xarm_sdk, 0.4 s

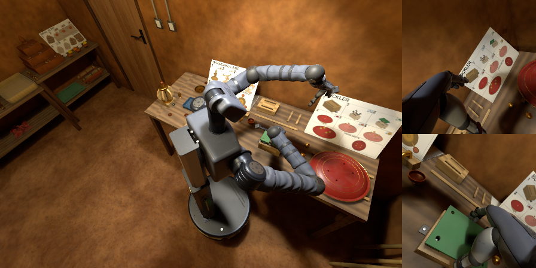R 450 18 102, 3 0 -100, 87 48 3, 89, tips 14 -7 124, 23 97 125, 6 98 125, -10 43 56, -22 42 51. L 608 -54 412, 0 0 -100, -100 0 0, 96, tips 15 12 123, 21 -106 124, 4 -106 125, -13 -107 122, -28 -104 102. Base. Camera -174 -471 1165, 17 57 -80, 89 -44 -12
right.set_servo_cartesian([449.6, 18.3, 102.3, 178.2, 0.8, 119.0])
right.set_gripper_position(790)
right.move_thumb(14.4, -6.6, 124.0)
right.move_index(23.1, 97.4, 125.3)
right.move_middle(6.1, 98.0, 125.3)
right.move_ring(-10.3, 42.6, 56.1)
right.move_little(-22.0, 41.6, 51.1)
left.set_servo_cartesian([608.0, -54.5, 411.9, 179.9, 0.0, -89.9])
left.set_gripper_position(850)
left.move_thumb(15.1, 12.0, 123.1)
left.move_index(21.1, -105.7, 124.2)
left.move_middle(4.0, -106.2, 125.3)
left.move_ring(-12.5, -106.9, 121.6)
left.move_little(-28.1, -104.4, 102.2)
base.move(0.0, 0.0, 0.0)

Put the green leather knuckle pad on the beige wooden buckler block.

right.set_servo_cartesian([449.9, 18.3, 89.0, 178.1, 0.8, 119.0])
right.set_gripper_position(662)
right.move_thumb(14.4, 9.3, 126.1)
right.move_index(22.8, 88.5, 126.1)
right.move_middle(5.5, 92.2, 125.8)
right.move_ring(-10.6, 42.1, 56.0)
right.move_little(-21.6, 41.5, 51.0)
left.set_servo_cartesian([607.8, -54.5, 412.1, 179.9, 0.0, -89.9])
